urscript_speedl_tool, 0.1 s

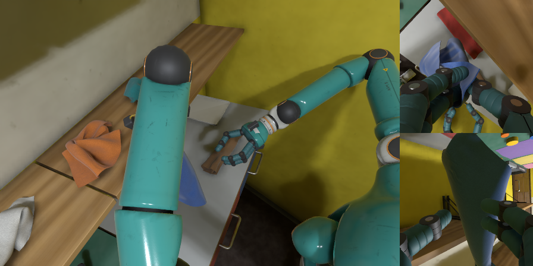R 30 571 467, -87 31 -39, 41 -1 -91, 33, tips 0 -26 145, 12 24 146, -12 24 147. L -106 408 378, -19 95 25, -28 -30 91, 0, tips 0 4 147, 12 -6 147, -12 -5 147. Base. Camera 1659, -5 71 70, 100 7 0

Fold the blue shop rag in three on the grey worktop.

speedl(in_tool([-0.004, -0.008, 0.015, -0.03, -0.04, -0.01]), a=5) # right
rq_move(203) # right
set_thumb([0.000, 0.018, -0.005]) # right
set_index([0.000, 0.000, 0.000]) # right
set_middle([0.000, 0.000, 0.000]) # right
speedl(in_tool([-0.003, 0.005, 0.000, 0.00, -0.12, 0.56]), a=5) # left
rq_move(255) # left
set_thumb([0.000, 0.000, 0.000]) # left
set_index([0.000, 0.000, 0.000]) # left
set_middle([0.000, 0.000, 0.000]) # left
set_base([0.000, 0.000, 0.00])
